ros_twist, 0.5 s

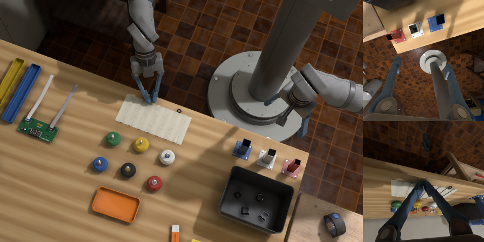R 610 -251 19, 36 35 -87, -68 73 1, 1. L 472 158 150, 0 0 -100, -24 -97 0, 124. Camera 1110 132 1492, -31 -16 -94, -55 83 4

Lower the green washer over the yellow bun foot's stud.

right_twist: {linear: {x: 0.026, y: 0.018, z: 0.017}, angular: {x: -0.01, y: 0.00, z: 1.18}}
right_gripper: {position: 0.002}
left_twist: {linear: {x: 0.000, y: 0.000, z: 0.000}, angular: {x: 0.00, y: 0.00, z: 0.00}}
left_gripper: {position: 0.124}
